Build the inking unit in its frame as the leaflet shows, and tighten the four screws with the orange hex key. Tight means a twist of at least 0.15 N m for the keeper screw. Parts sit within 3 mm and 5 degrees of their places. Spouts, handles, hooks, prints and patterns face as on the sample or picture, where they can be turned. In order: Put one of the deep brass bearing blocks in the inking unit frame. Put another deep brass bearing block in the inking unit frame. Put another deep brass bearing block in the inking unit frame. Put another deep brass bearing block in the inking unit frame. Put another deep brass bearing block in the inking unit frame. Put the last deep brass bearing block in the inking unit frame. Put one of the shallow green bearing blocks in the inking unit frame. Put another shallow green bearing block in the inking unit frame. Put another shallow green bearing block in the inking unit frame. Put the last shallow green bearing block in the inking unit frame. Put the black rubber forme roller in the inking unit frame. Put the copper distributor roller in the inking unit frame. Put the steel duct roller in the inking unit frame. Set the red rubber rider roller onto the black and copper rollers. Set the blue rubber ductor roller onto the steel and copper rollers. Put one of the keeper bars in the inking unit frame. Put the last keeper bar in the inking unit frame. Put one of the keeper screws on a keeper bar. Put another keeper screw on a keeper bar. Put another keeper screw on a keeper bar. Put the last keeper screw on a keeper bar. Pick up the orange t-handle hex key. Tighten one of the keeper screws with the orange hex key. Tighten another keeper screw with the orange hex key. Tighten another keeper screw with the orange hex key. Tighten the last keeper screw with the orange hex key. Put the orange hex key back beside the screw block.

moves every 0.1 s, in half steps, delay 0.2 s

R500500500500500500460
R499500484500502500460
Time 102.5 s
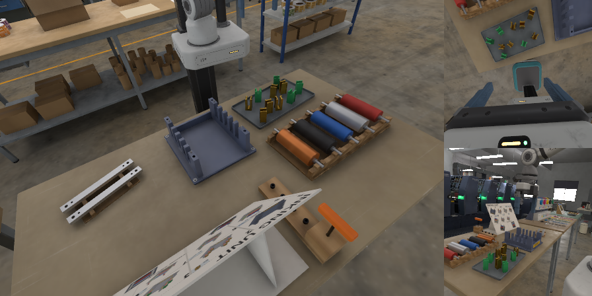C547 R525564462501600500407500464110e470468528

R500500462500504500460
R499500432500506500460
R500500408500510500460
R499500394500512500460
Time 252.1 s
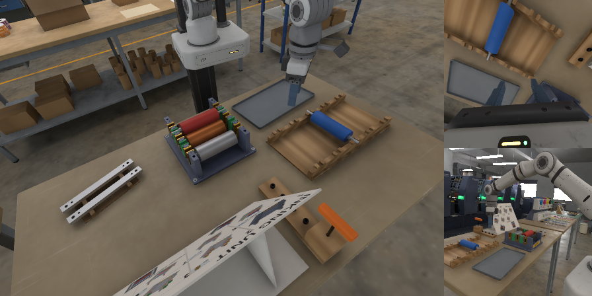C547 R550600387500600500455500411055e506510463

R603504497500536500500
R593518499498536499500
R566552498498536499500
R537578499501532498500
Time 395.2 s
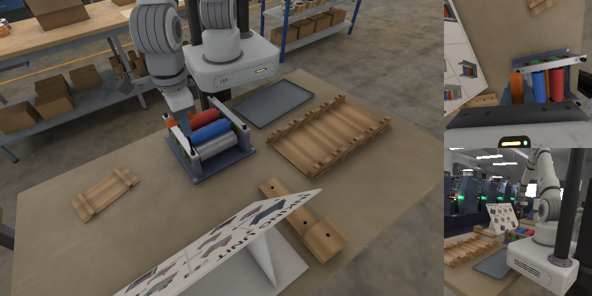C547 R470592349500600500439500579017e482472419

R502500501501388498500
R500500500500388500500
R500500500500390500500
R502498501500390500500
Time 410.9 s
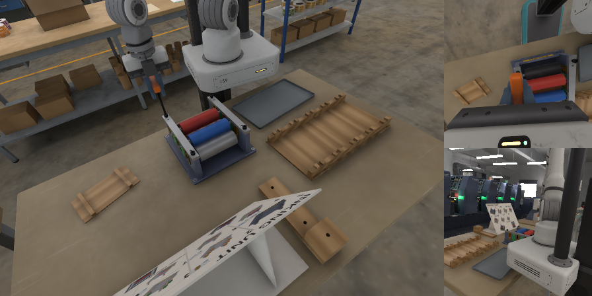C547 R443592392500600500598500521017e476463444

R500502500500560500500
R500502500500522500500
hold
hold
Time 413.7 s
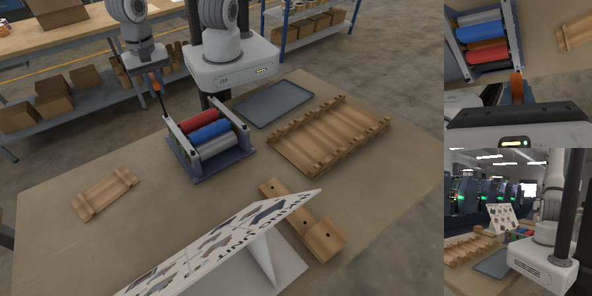C547 R444591391500600500422500438017e476463445

R500506500500492500500
R500502500500530500500
R500500500498568499500
R498500499500596500500
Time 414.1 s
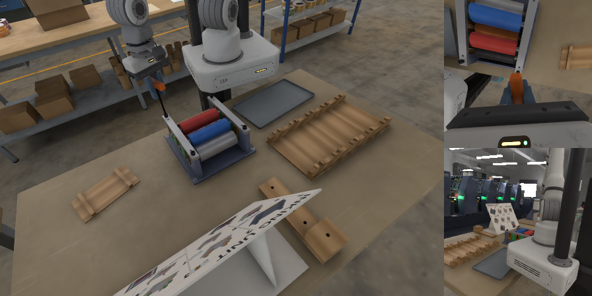C547 R444592391500600500428500430017e476463444

R498500499500608500500
R500500500500610500500
R500500500499610502500
R500500500500610500500
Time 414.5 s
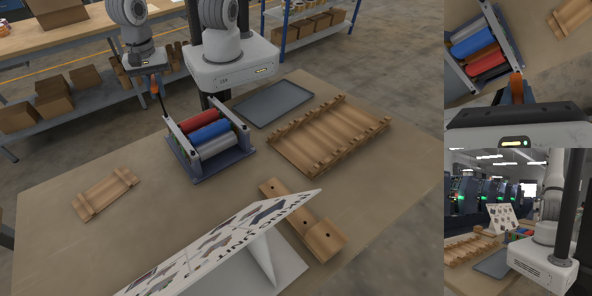C547 R443592391500600500400500500017e476463444

R500500500500610500500
R500500500500612500500
R500500500500612500500
R500500500500610500500
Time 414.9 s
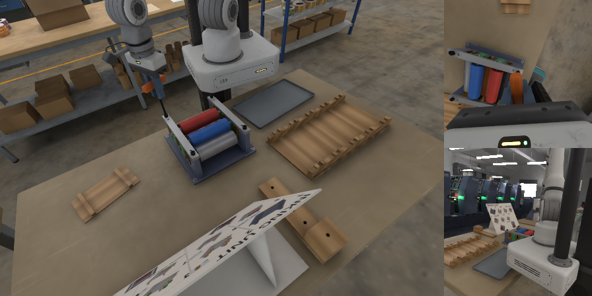C547 R443592391500600500433500574017e476463444

R500500500500610500500
R500500500500610500500
R500500500500610500500
R500500500499612502500
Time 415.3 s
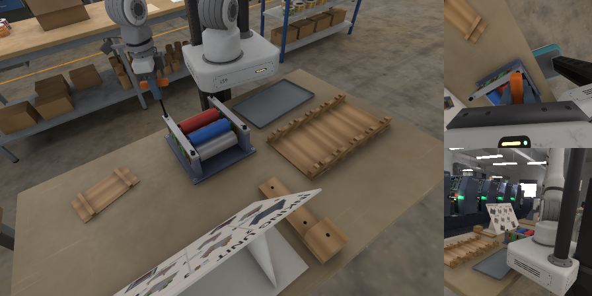C547 R443592391500600500510500600017e475463444

R500500500499612502500
R500500500500610500500
R500500500500610500500
R502500501499610502500
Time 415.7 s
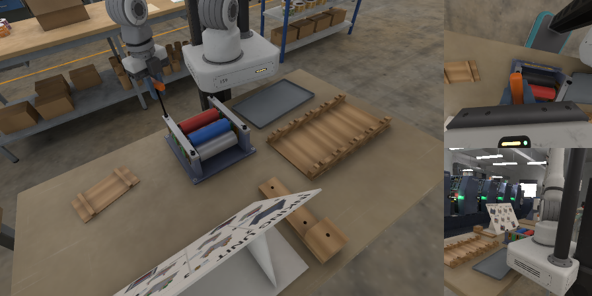C547 R443592392500600500580500559017e475463444

R502500501499608502500
R500500500500600500500
R500500500500562500500
R500500500500522500500
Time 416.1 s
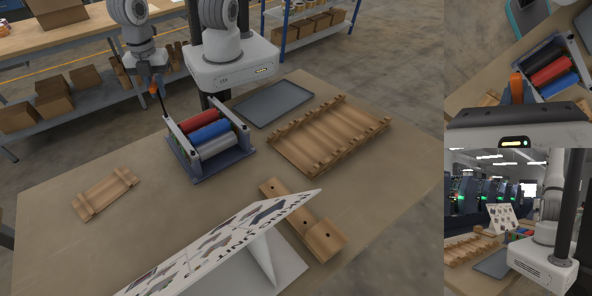C547 R443592392500600500599500484017e476463444

hold
hold
R500494500
R500490500502492501500
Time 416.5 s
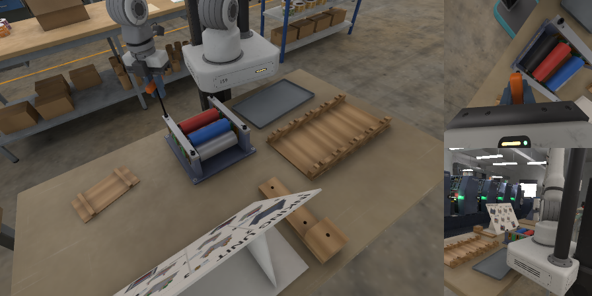C547 R443592392500600500597500474017e476463444

R500490500500454500500
R500496500500412500500
R498500499500394500500
R498500499501392498500
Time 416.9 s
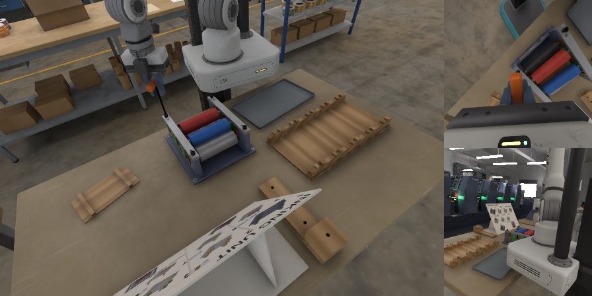C547 R443591392500600500600500508017e476463445

R500500500501390498500
R500500500498390499500
R500498500498390499500
R500498500500390500500
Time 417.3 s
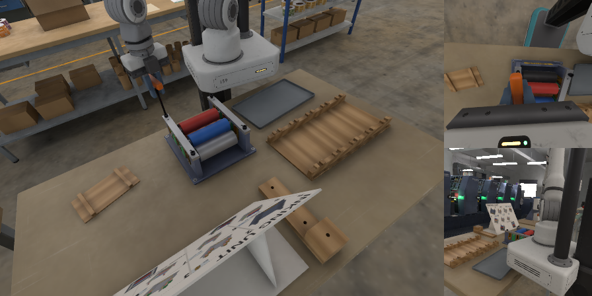C547 R443591392500600500562500579017e476463445

R501500498501390498500
R501500498501388498500
R498500499500388500500
R500500500500390500500
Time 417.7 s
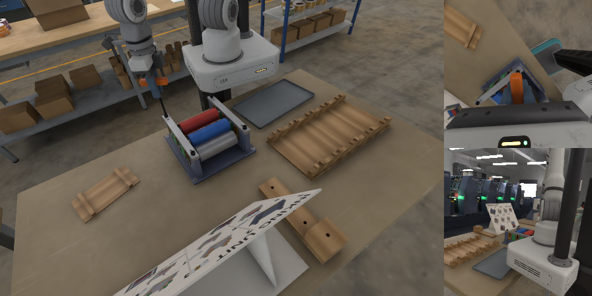C547 R443591391500600500483500598017e476463445

R500500500500390500500
R500498500501390498500
R500498500501390498500
R500500500498390499500
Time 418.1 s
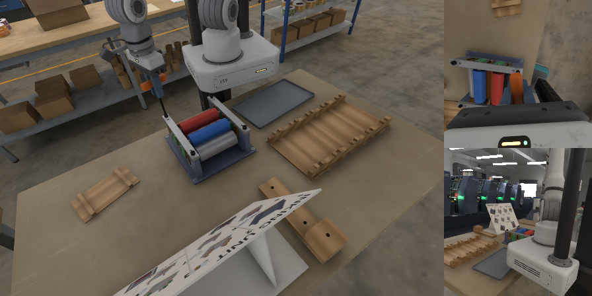C547 R443591391500600500415500553017e476463445

R501500498498390499500
R502498501500390500500
R502500501500388500500
R500500500500394500500
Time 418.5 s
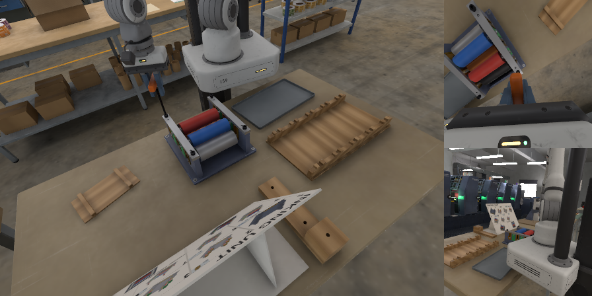C547 R443591391500600500404500474017e476463445

R500506500500420500500
R500510500500452500500
R500506500500494500500
R500502500500530500500
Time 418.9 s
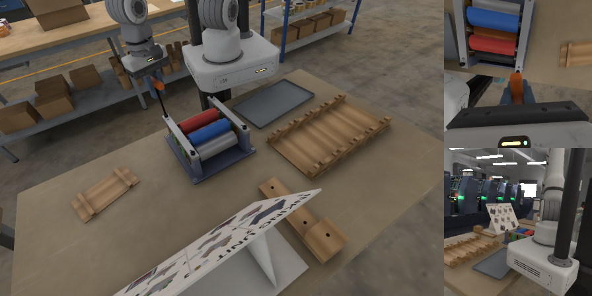C547 R444592391500600500436500423017e476463444

R500500500500568500500
R500500500500596500500
R500500500500608500500
R500500500500610500500
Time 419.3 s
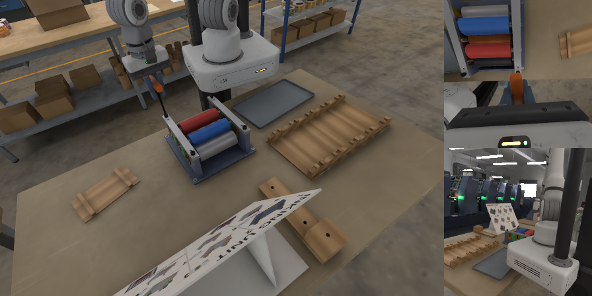C547 R443592391500600500408500460017e476463444

R500500500500610500500
R500500500500610500500
R500500500500610500500
R500500500500610500500
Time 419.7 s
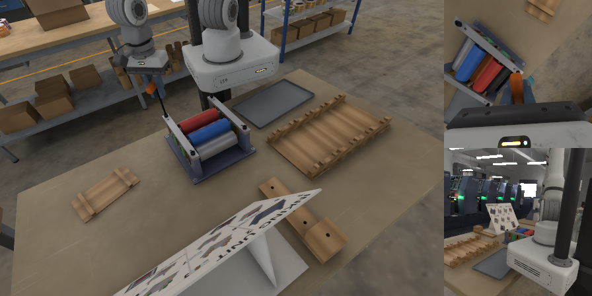C547 R443592391500600500408500540017e475463444

R500500500500612500500
R500500500500612500500
R500500500500610500500
R500500500500610500500
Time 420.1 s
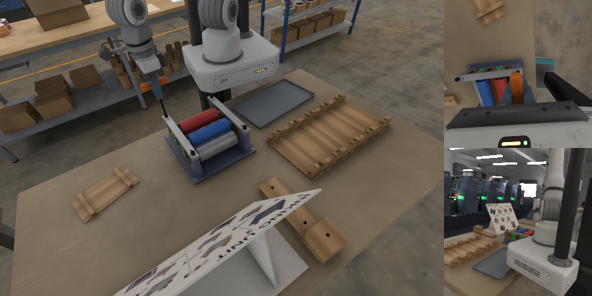C547 R443592391500600500469500595017e475463444

R500500500500610500500
R500500500499610502500
R500500500499612502500
R500500500500612500500
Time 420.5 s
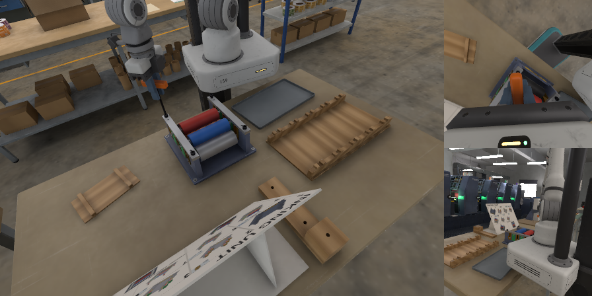C547 R443592392500600500549500587017e475463444

R500500500500610500500
R500500500499610502500
R502500501499608502500
R500500500500598500500
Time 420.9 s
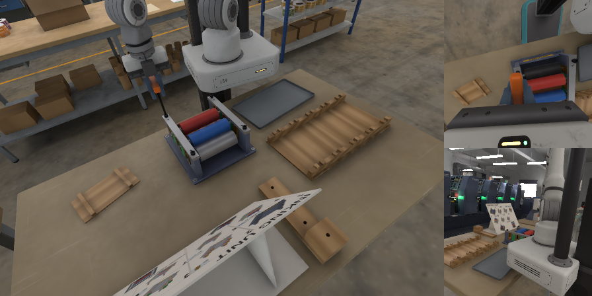C547 R443593392500600500598500522017e475463444

R501500498500562500500
hold
hold
R500500500500500500500
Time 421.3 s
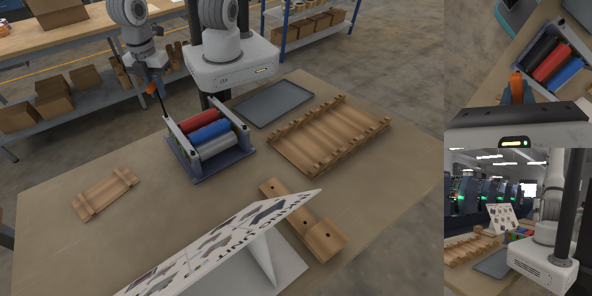C547 R443593392500600500597500474017e476463444

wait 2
R500494500
R500490500500492500500
R500490500500454500500
R500496500500414500500
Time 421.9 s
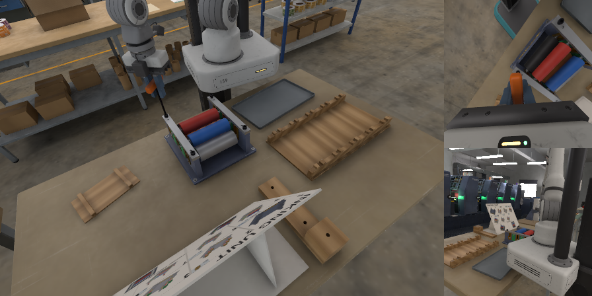C547 R443592392500600500597500477017e476463445

R498500499500394500500
R498500499501390498500
R500500500501390498500
R500500500499390497500
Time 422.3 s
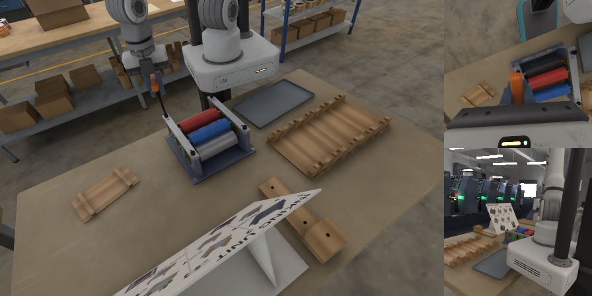C547 R443591391500600500588500547017e476463445

R500498500498390499500
R498498499500390500500
R500500500500390500500
R501500498501390498500
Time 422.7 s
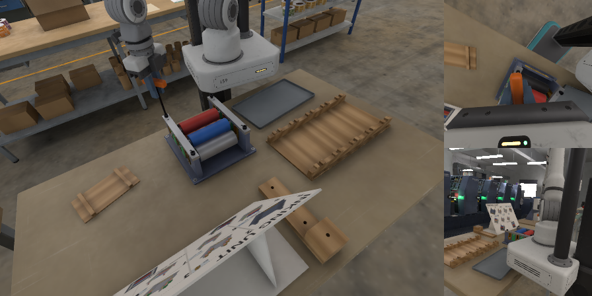C547 R443591391500600500524500597017e476463445

R500500500500390500500
R500500500500390500500
R500498500500388500500
R501498498501388498500
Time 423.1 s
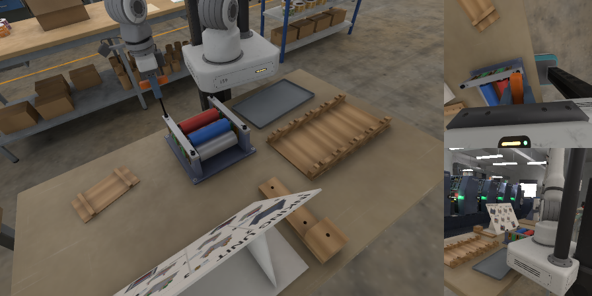C547 R443591391500600500445500583017e476463445

R500500500501390498500
R500500500500390500500
R500500500498390499500
R502500501500390500500
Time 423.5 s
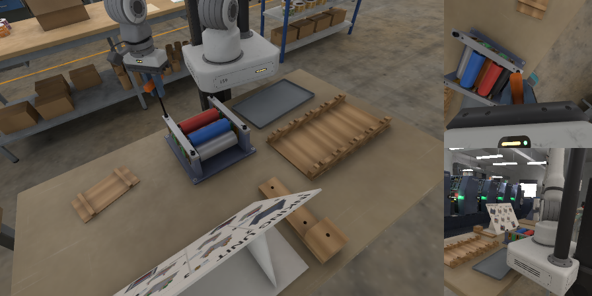C547 R443591391500600500401500515017e476463445

R500500500500390500500
R500500500500394500500
R500504500500420500500
R502508501500452500500
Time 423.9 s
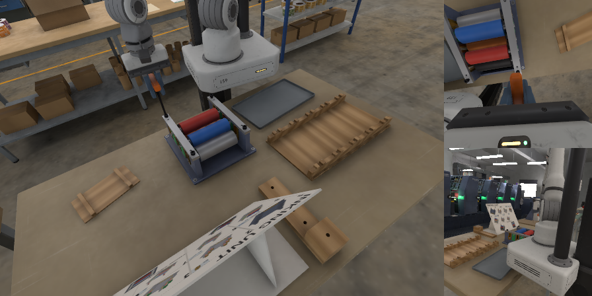C547 R443591391500600500422500438017e476463445

R500508500500492500500
R500504500500530500500
R500500500500568500500
R500498500500596500500
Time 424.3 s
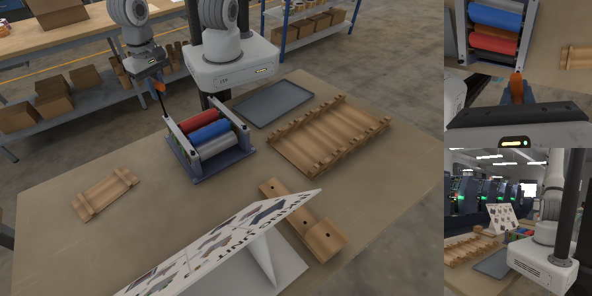C547 R444593391500600500428500430017e475463444

R500498500500608500500
R500498500500610500500
R500498500500612500500
R500498500500612500500
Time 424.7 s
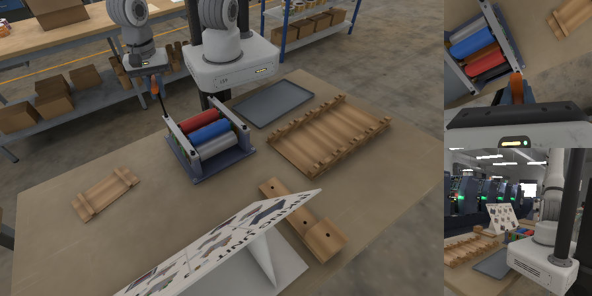C547 R443593391500600500400500500017e475463444

R500498500500610500500
R500498500500610500500
R500498500500610500500
R500498500499610502500
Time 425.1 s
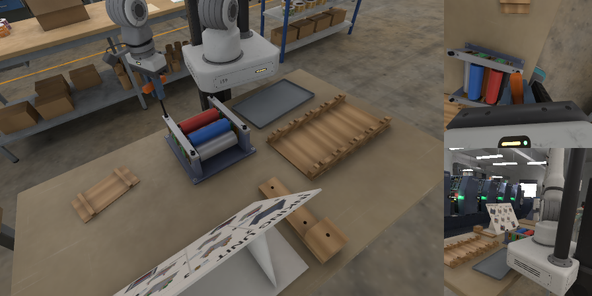C547 R443593391500600500433500574017e475463443

R500498500499612502500
R500498500500612500500
R500498500500610500500
R500498500499610502500
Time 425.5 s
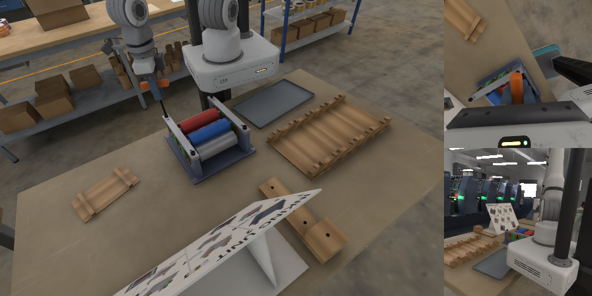C547 R443593391500600500510500599017e475464443

R500498500499610502500
R500498500499610502500
R500500500499612502500
R500500500499610502500
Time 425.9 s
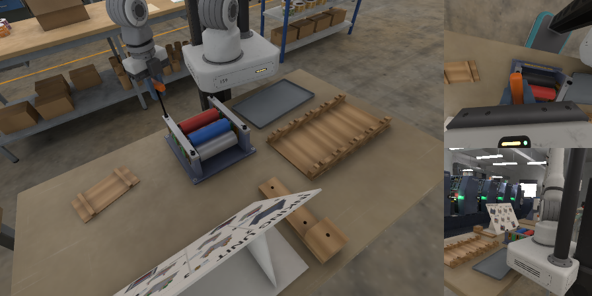C547 R443593392500600500580500559017e475463443

R500500500499608502500
R500500500499600502500
R500500500500562500500
hold
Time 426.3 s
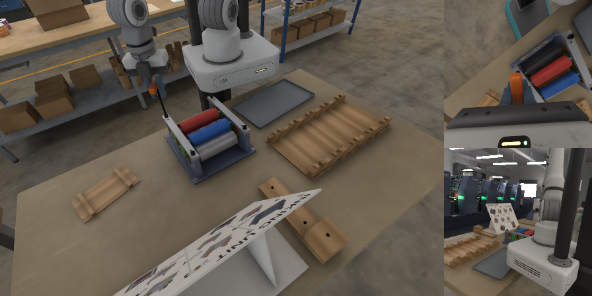C547 R443593392500600500599500483017e475463444

hold
R500498500499500502500
hold
hold
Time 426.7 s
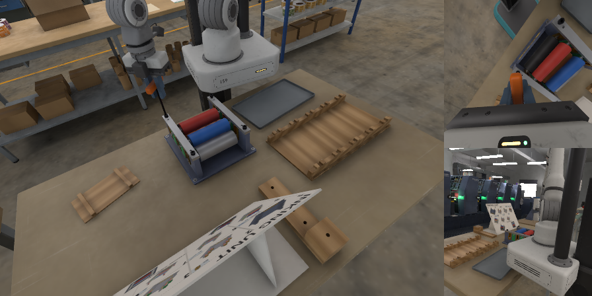C547 R443593392500600500597500474017e475463444

R500494500500500500500
R500488500500492500500
R500490500500454500500
R500496500500414500500
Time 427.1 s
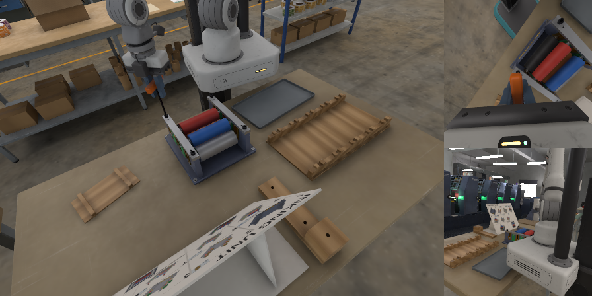C547 R443592392500600500597500476017e476463445

R498500499500394500500
R498500499501390498500
R500500500501390498500
R500500500499390497500
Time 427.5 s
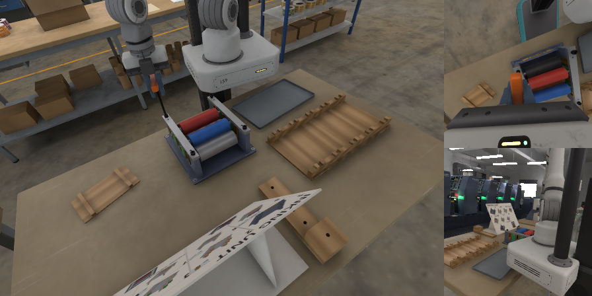C547 R443591391500600500588500547017e476463445

R500500500498390499500
R500500500500390500500
R500500500500390500500
R500500500501390498500
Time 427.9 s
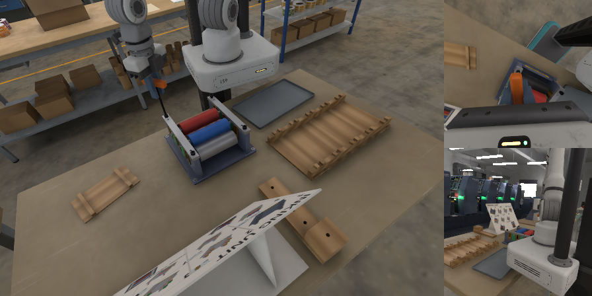C547 R443591391500600500524500597017e476463445

R500498500501388498500
R500498500500388500500
R501500498500390500500
R501500498500390500500
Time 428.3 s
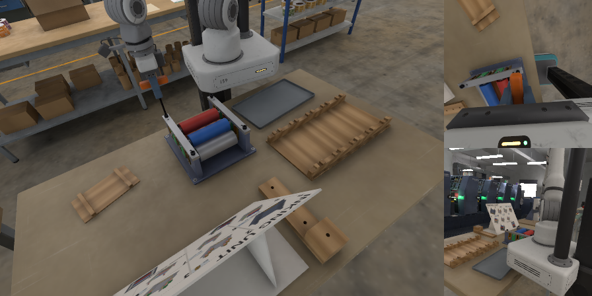C547 R443591391500600500444500583017e476463445

R500500500500390500500
R500498500500390500500
R500498500501390498500
R500500500501390498500
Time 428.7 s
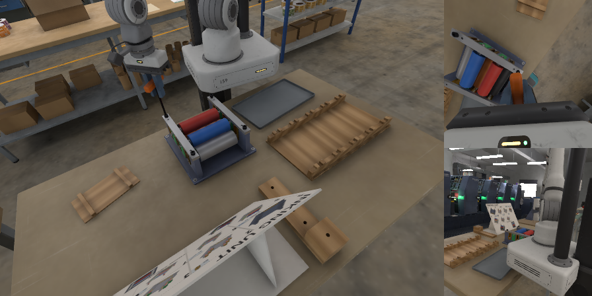C547 R443591391500600500401500515017e476463445

R500500500498390499500
R502500501498394499500
R502504501500420500500
R500510500500452500500
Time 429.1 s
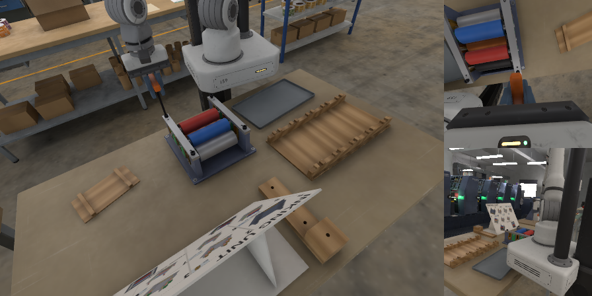C547 R444591391500600500422500438017e476463445

R500508500500492500500
R500502500500530500500
R500500500500568500500
R500500500500596500500
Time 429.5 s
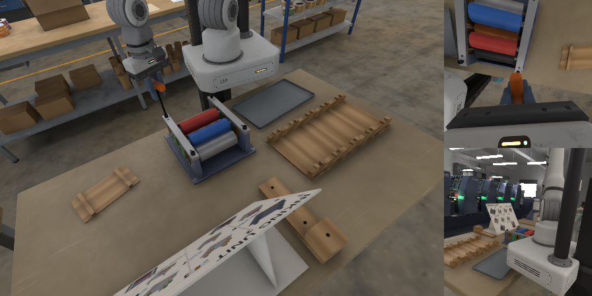C547 R444593391500600500428500430017e475463444

R500500500500608500500
R500500500500610500500
R500500500500610500500
R500500500500610500500
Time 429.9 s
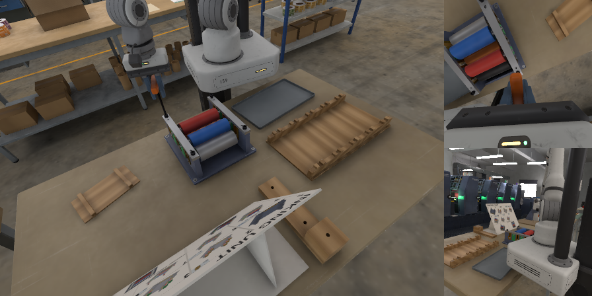C547 R443593391500600500400500500017e475463443

R500500500500610500500
R500500500500610500500
R500500500500612500500
R500500500500612500500
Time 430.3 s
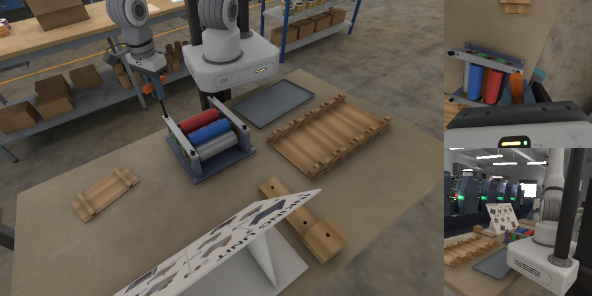C547 R443593391500600500433500574017e475463443

R500500500500610500500
R500500500500610500500
R500500500500610500500
R500500500499610502500
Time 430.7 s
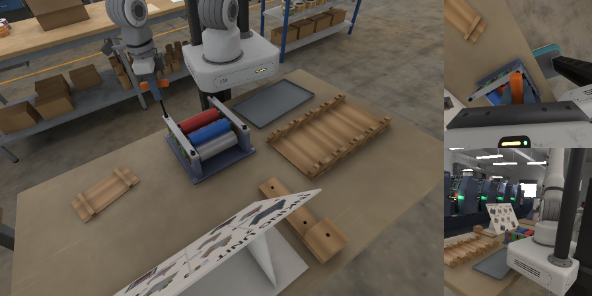C547 R443593391500600500510500600017e475464443

R500500500499600502500
R500500500499584502500
R500500500500550500500
R500500500500518500500
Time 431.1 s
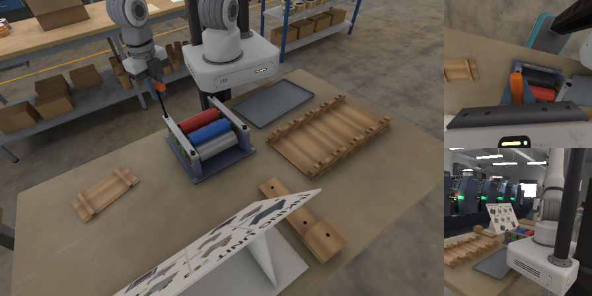C547 R443593392500600500574500567017e475463443

hold
hold
R500500500500528500500
R500500500500554500500
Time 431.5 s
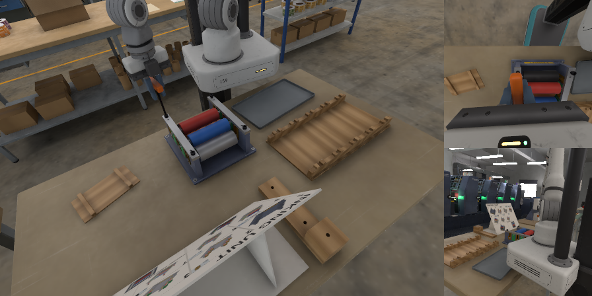C547 R443593392500600500580500561017e475463443

R500500500500558500500
R500500500500552500500
R500498500500544500500
R500498500500534500500
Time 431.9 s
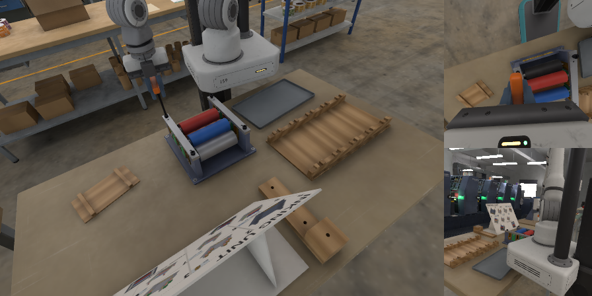C547 R443593392500600500597500525017e475463444

R500498500500520500500
hold
hold
R500496500500492500500
